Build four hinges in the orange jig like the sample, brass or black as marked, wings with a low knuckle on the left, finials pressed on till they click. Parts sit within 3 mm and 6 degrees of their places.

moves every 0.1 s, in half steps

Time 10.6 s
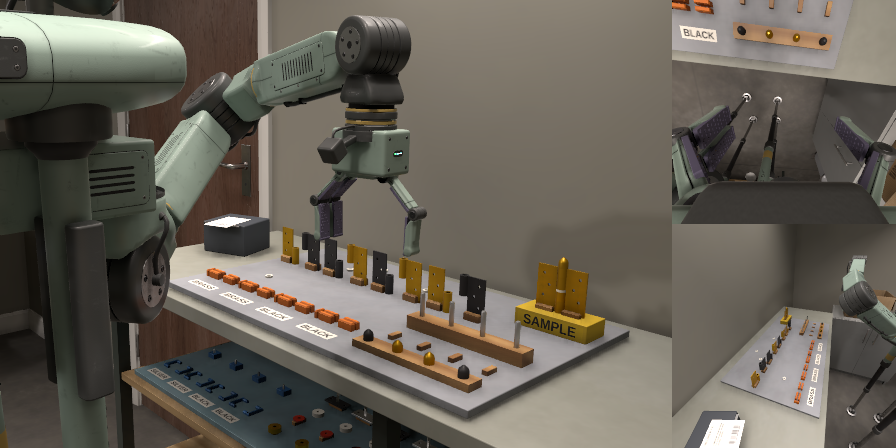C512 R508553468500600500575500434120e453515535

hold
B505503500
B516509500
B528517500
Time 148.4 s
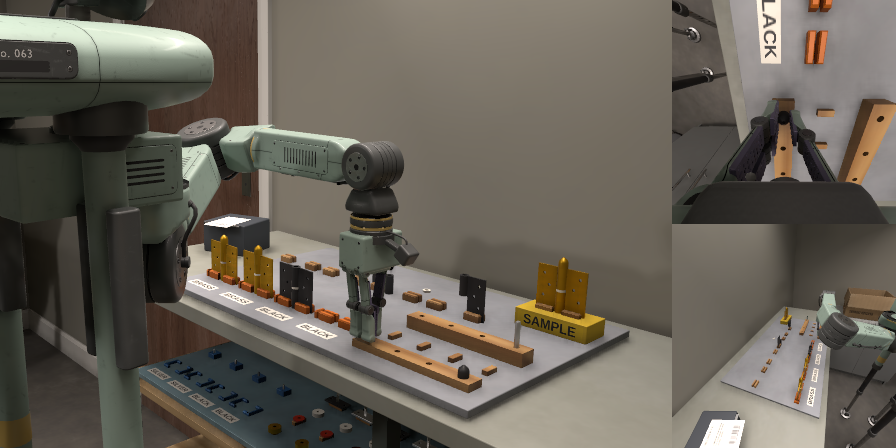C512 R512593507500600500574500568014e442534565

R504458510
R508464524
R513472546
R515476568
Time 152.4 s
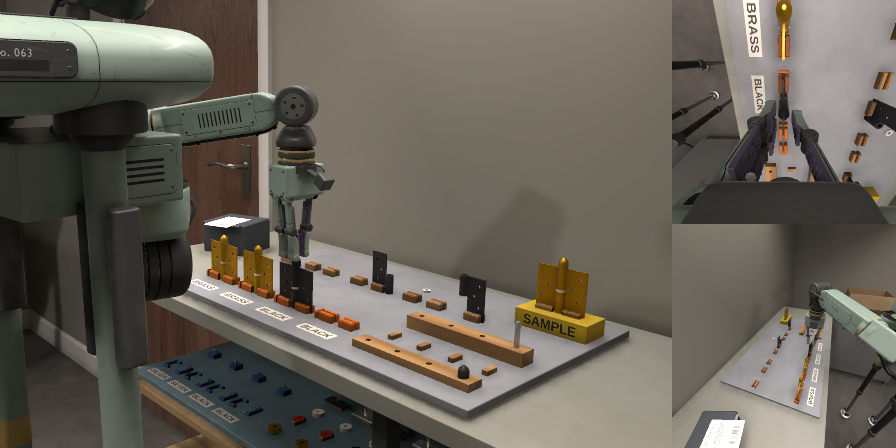C512 R482574552500600500574500568017e393533555

R500492500
hold
hold
hold
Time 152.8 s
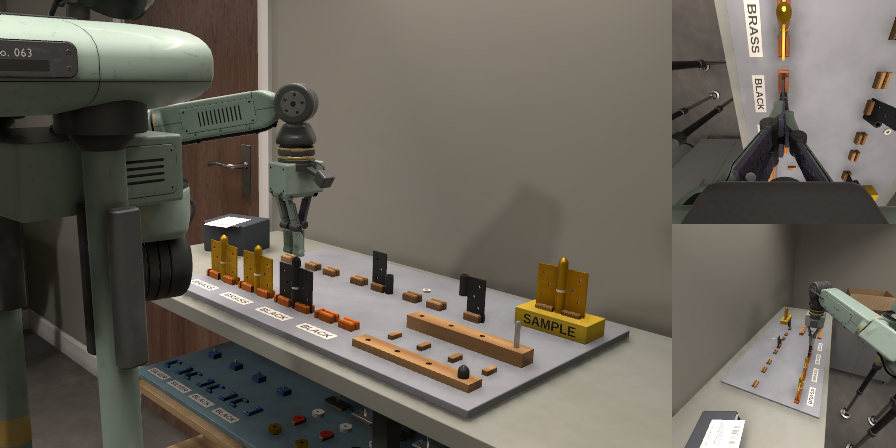C512 R482574552500600500574500567000e394533555

hold
R500508500
R500514500
R500516500
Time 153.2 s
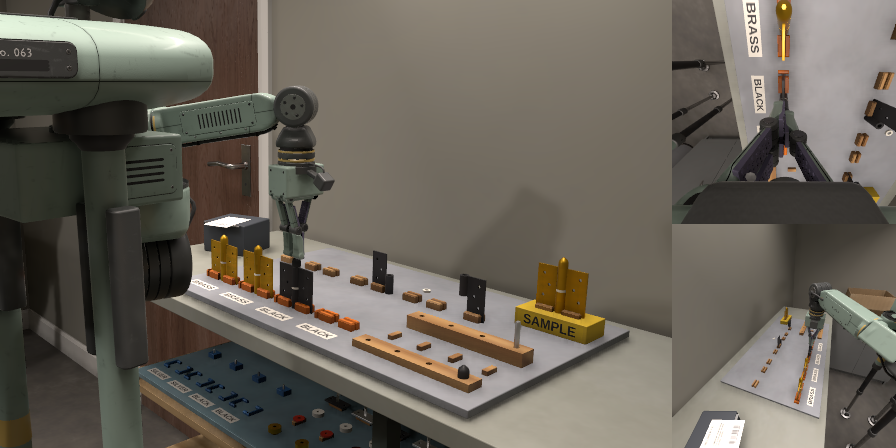C512 R482575553500600500574500568000e393533555

R500520500
R500526500
R500532500
hold
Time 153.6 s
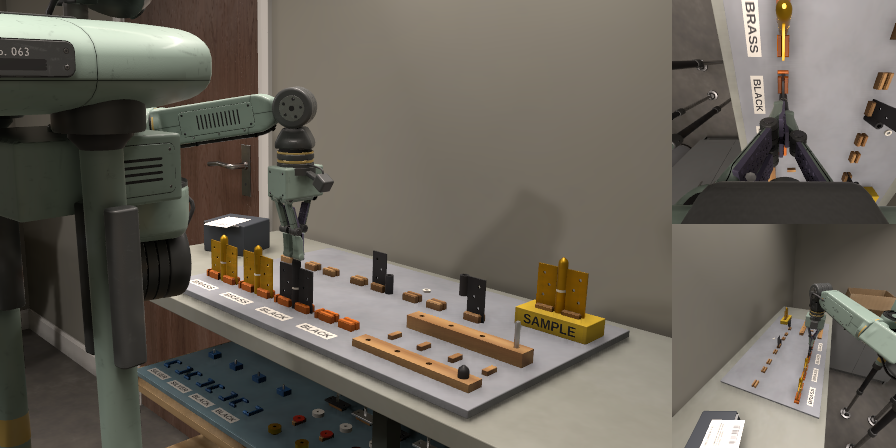C512 R482576552501600501574499568000e393534555

hold
R500518500
R500506500498500502518
R500492500
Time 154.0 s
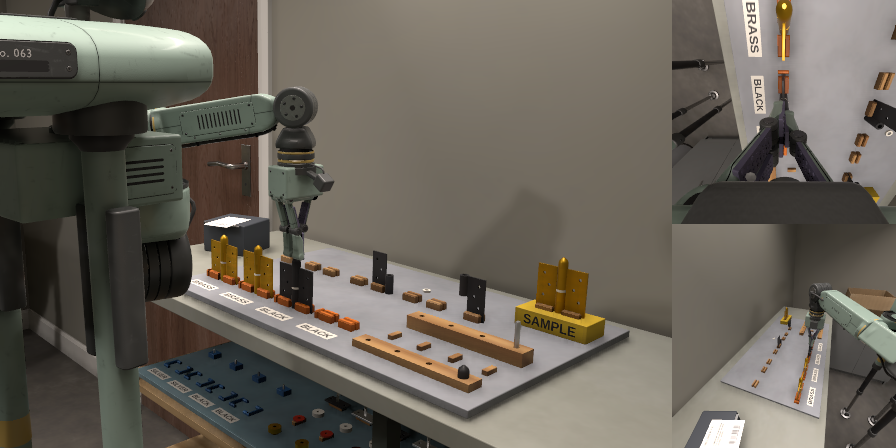C512 R482575553500600500574500568000e393533555

R502480500
R510478506
R524484516
R545492531
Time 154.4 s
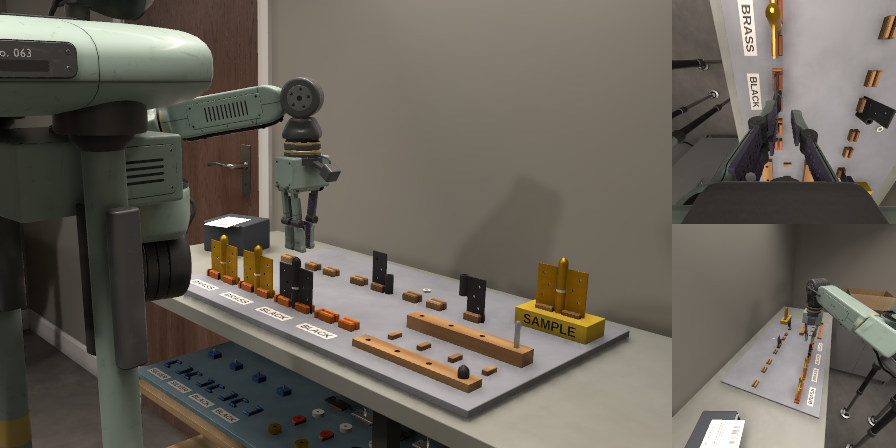C512 R485571555500600500574500568018e396531556

R563496545
R575500553
R579504556
R583506556
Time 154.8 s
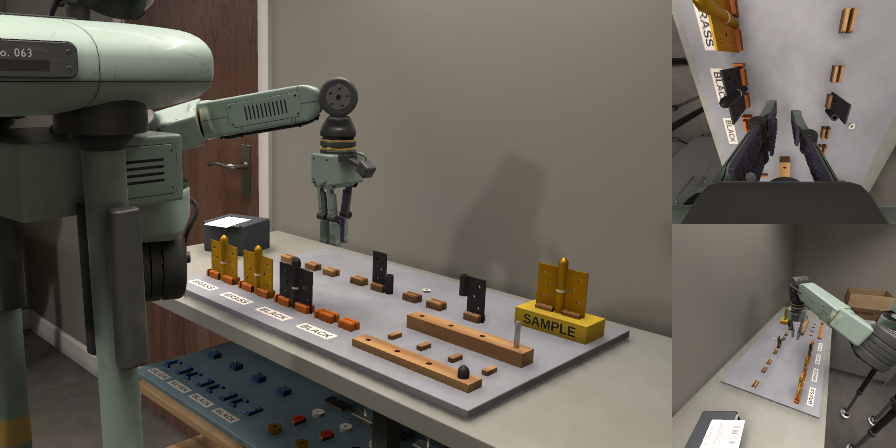C512 R502572567500600499574501568018e412530561

R583508558
R579512556
R571514549
R553520537
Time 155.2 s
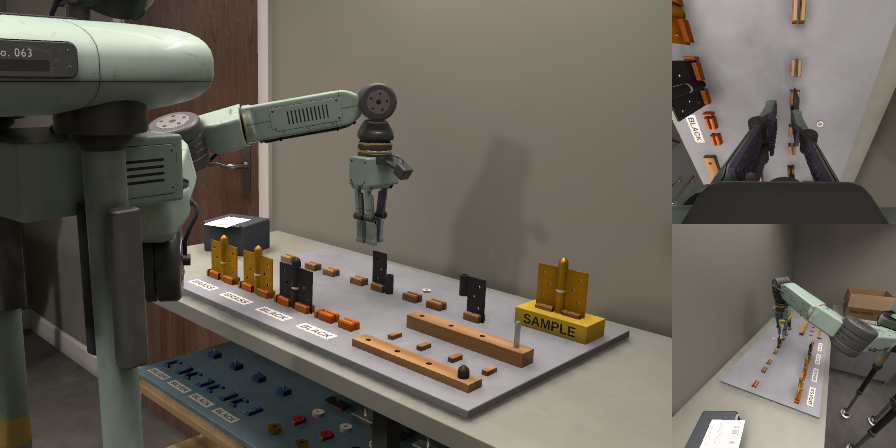C512 R518574578500600499574501568018e429532564

R532526523
R516534510
R504542502
R500538500
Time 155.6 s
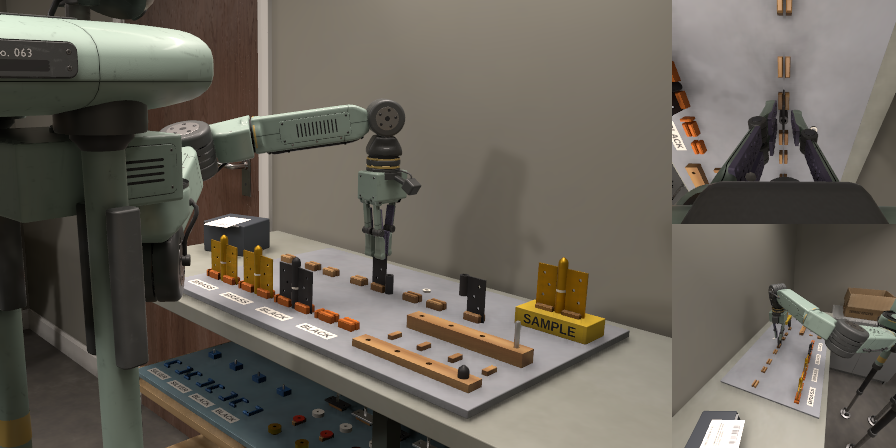C512 R521582580500600500574500568018e433535566

R500528500
R500514500
hold
hold
hold
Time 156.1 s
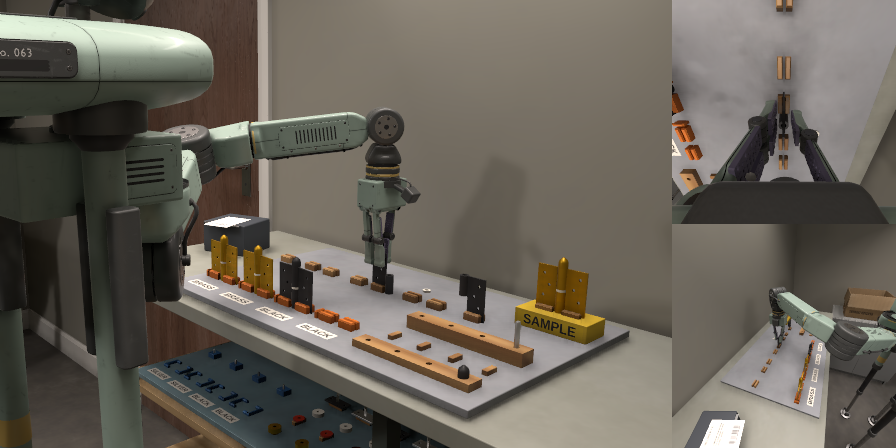C512 R521585580500600500574500568018e432537566

hold
hold
R498498500500500500482
hold
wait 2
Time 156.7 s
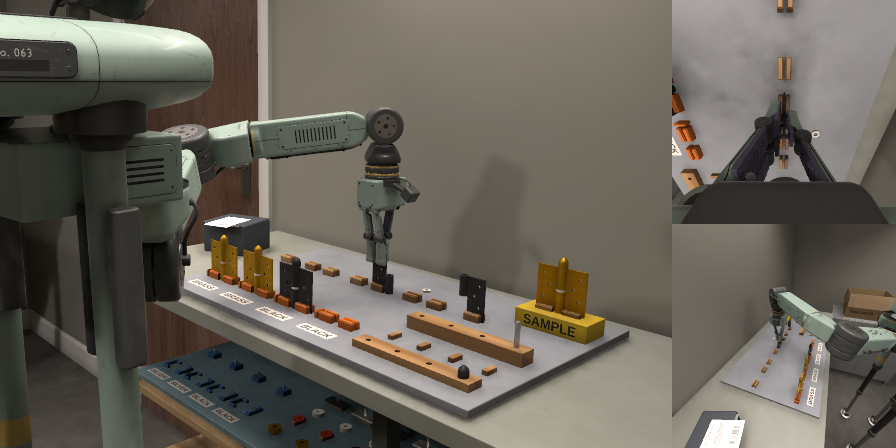C512 R521584580500600500574500568003e432537566

hold
hold
hold
hold
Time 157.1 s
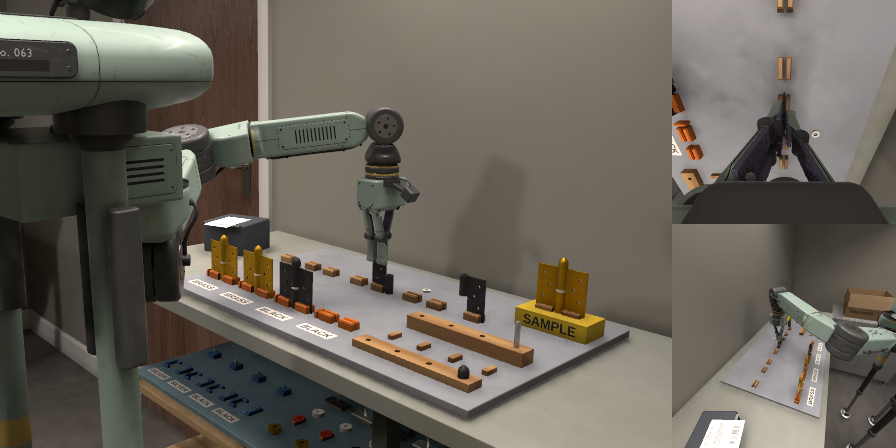C512 R521584580500600500574500568002e432537566

R500498502
R500486500
R500470500
R500460500
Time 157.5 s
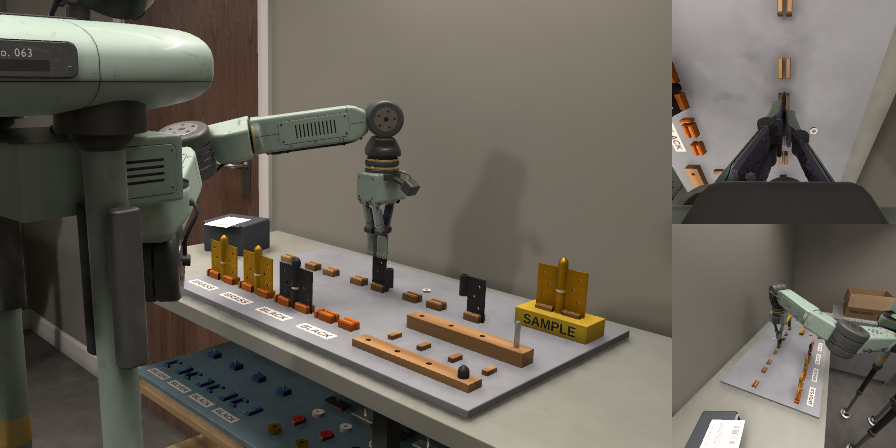C512 R521580580500600500574500568002e432535566

R500460498
R494470488
R487484474
R471494451
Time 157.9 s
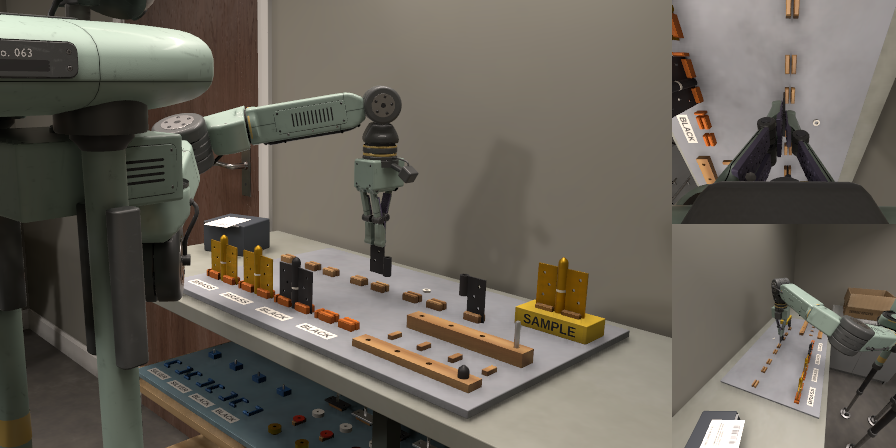C512 R518575576500600500574500568002e431532565

R459498429
R454502417
R450506411
R448508409
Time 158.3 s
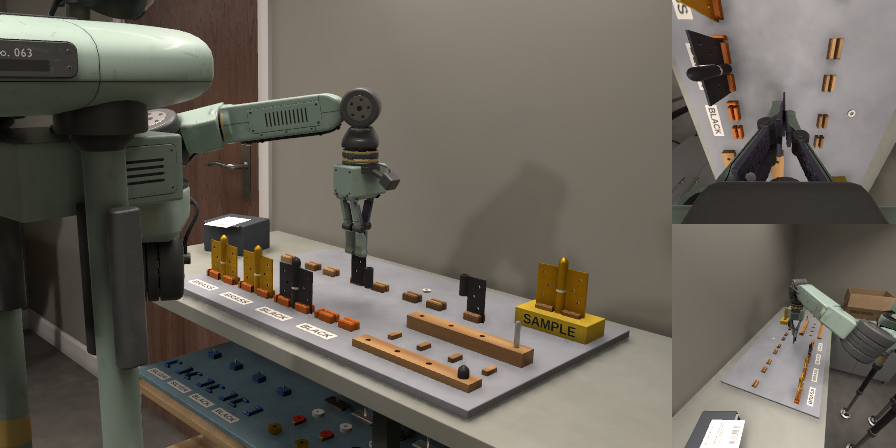C512 R508576558501600501574499568002e420531563

R448508409
R452510413
R456510421
R467510443
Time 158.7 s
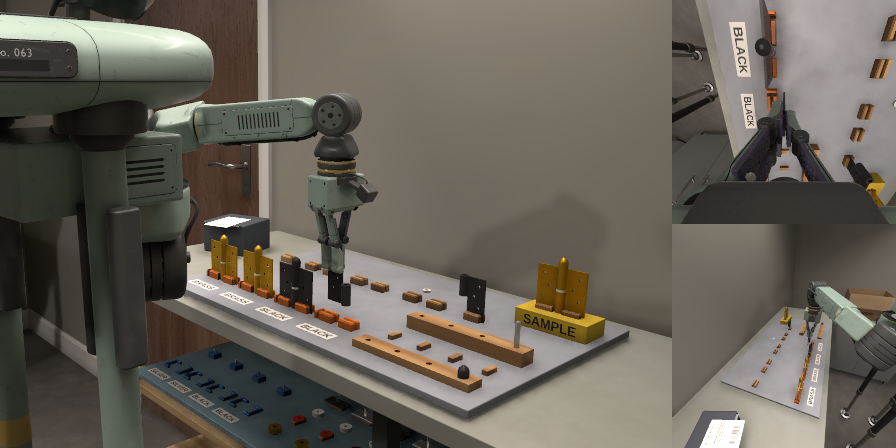C512 R498578540501600501574499568002e411530561

R479510464
R490510484
R498508496
hold
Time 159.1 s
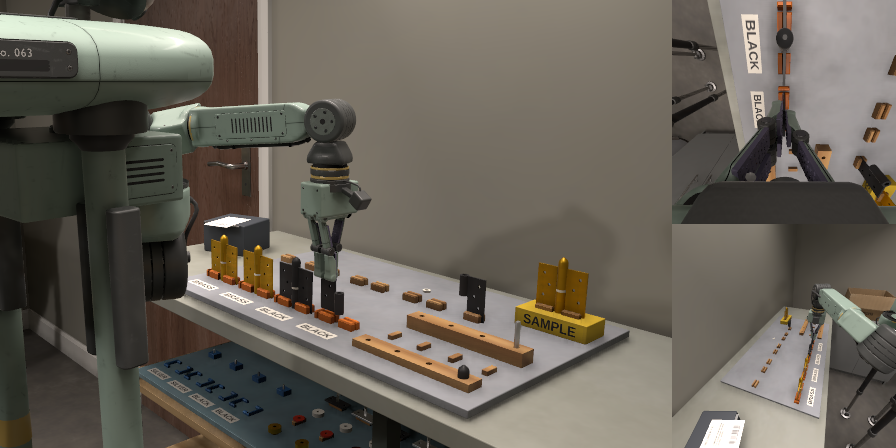C512 R496580537500600500574500568002e410530560

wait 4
R500500500
hold
R500504498
R500508498
R500510500
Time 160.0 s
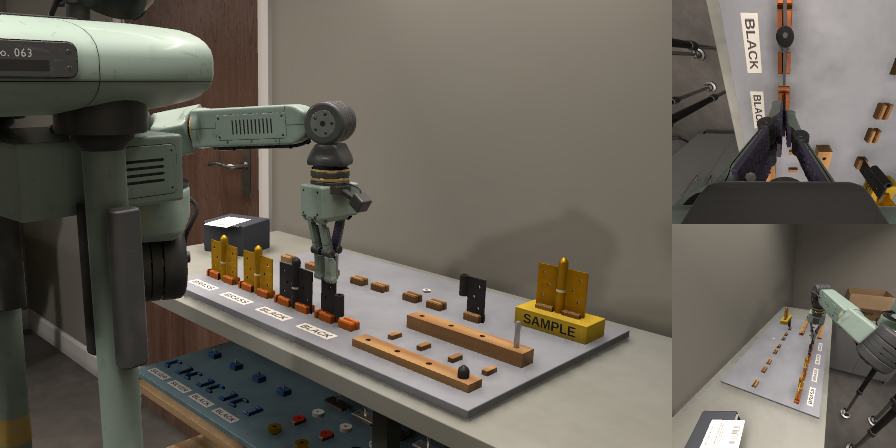C512 R496581536500600500574500568002e410530561

R498512500
R498512500e496498498
R500510500
R500508502
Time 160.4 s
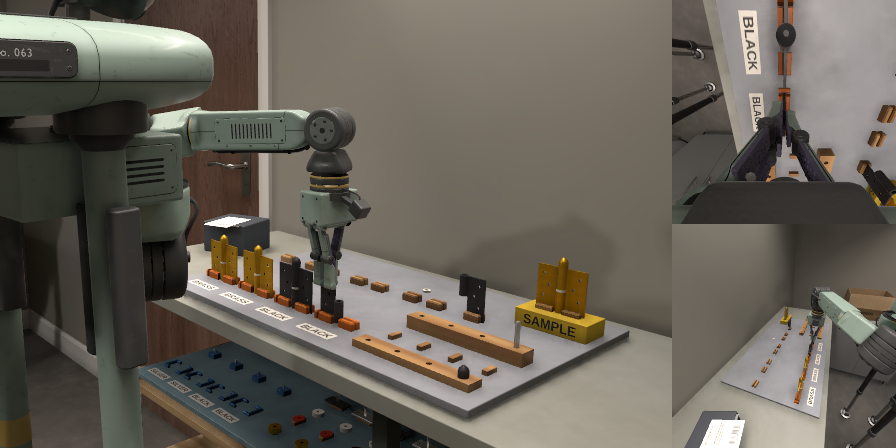C512 R496583536500600500574500568002e409531560

R500506502
R500502500500500500512
hold
hold
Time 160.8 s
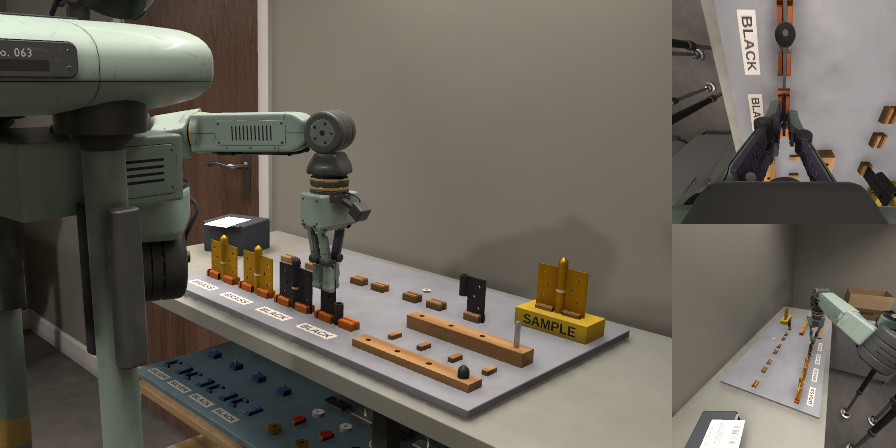C512 R496584536500600500574500568012e409531561

hold
hold
hold
R500488500
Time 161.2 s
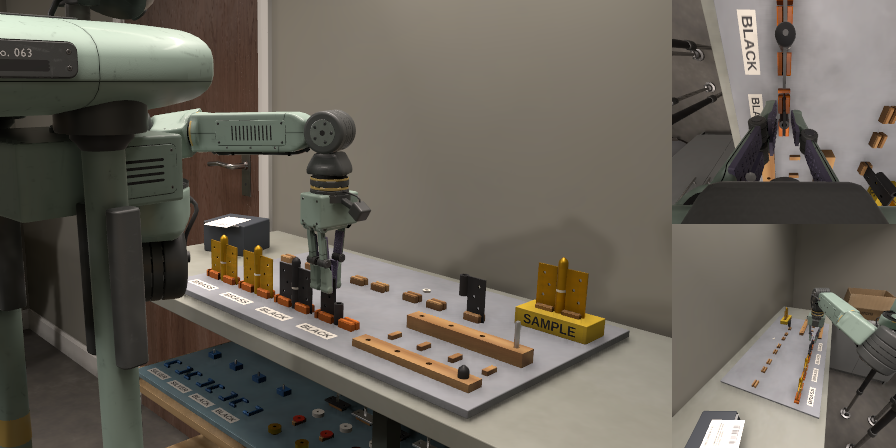C512 R496584536500600500574500568018e409531561

R500474500500500500503
R500466500
R500466500
R510474494
